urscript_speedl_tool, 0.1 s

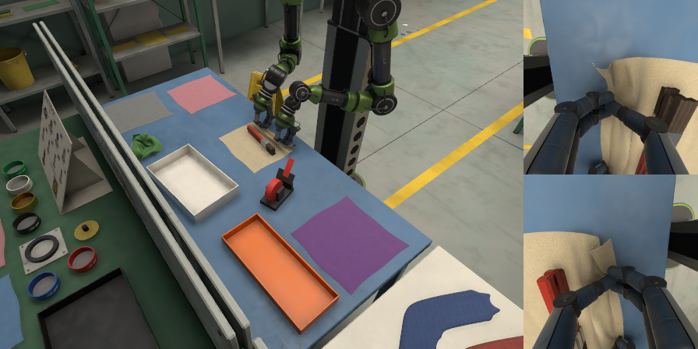R -20 929 1210, 0 100 0, 82 0 58, 0, tips 0 -1 140, 12 4 144, -12 4 144. L 68 929 1089, 0 100 0, -82 0 -57, 0, tips 0 1 140, 12 -4 144, -12 -3 144. Base. Camera 944, -2 72 69, 100 3 0

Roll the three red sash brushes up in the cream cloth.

speedl(in_tool([0.001, -0.014, -0.046, -0.15, -0.03, 0.00]), a=5) # right
rq_move(255) # right
set_thumb([0.000, 0.000, 0.000]) # right
set_index([0.000, 0.000, 0.000]) # right
set_middle([0.000, 0.000, 0.000]) # right
speedl(in_tool([-0.005, 0.019, -0.046, 0.09, -0.03, -0.09]), a=5) # left
rq_move(255) # left
set_thumb([0.000, 0.000, 0.000]) # left
set_index([0.000, 0.000, 0.000]) # left
set_middle([0.000, 0.000, 0.000]) # left
set_base([0.000, 0.000, 0.00])
